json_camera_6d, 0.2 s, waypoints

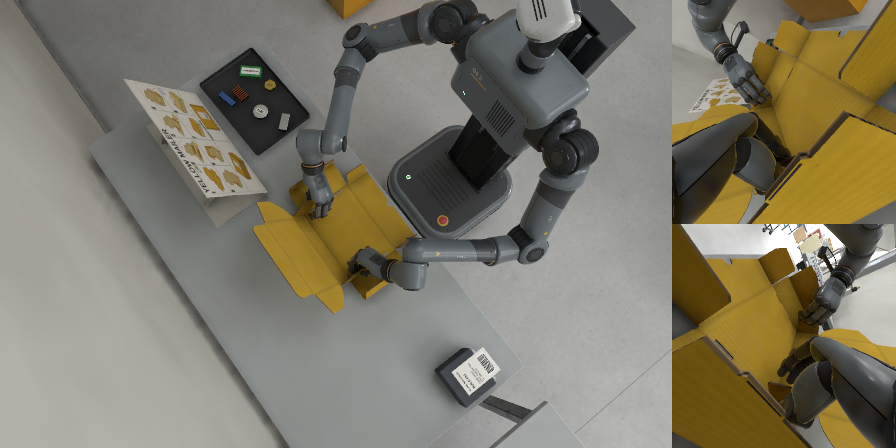R -66 -59 1513, -34 45 83, 55 81 -21, 35, tips 17 21 123, 26 72 125, 6 72 124, -15 72 121. L 73 133 1467, -36 46 81, 62 77 -16, 0, tips 17 -34 123, 24 -49 124, 6 -50 124, -13 -51 121. Base. Camera 1511, 0 -22 -97
{"right": {"position": [-0.066, -0.059, 1.513], "rotation": [0.760, -0.383, 0.524, 0.550, 0.809, -0.206], "gripper": 0.035, "thumb": [0.017, 0.021, 0.123], "index": [0.026, 0.072, 0.125], "middle": [0.006, 0.072, 0.124], "ring": [-0.015, 0.072, 0.121]}, "left": {"position": [0.073, 0.133, 1.467], "rotation": [0.696, -0.445, 0.563, 0.619, 0.769, -0.158], "gripper": 0.000, "thumb": [0.017, -0.034, 0.123], "index": [0.024, -0.049, 0.124], "middle": [0.006, -0.050, 0.124], "ring": [-0.013, -0.051, 0.121]}, "base": [0.000, 0.000, 0.000]}

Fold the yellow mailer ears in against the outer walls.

{"right": {"position": [-0.066, -0.059, 1.512], "rotation": [0.761, -0.384, 0.523, 0.550, 0.809, -0.206], "gripper": 0.034, "thumb": [0.016, 0.021, 0.123], "index": [0.026, 0.073, 0.125], "middle": [0.006, 0.072, 0.124], "ring": [-0.015, 0.072, 0.121]}, "left": {"position": [0.073, 0.135, 1.472], "rotation": [0.698, -0.450, 0.557, 0.620, 0.768, -0.157], "gripper": 0.000, "thumb": [0.021, -0.047, 0.120], "index": [0.024, -0.045, 0.123], "middle": [0.006, -0.046, 0.121], "ring": [-0.013, -0.050, 0.120]}, "base": [0.000, 0.000, 0.000]}
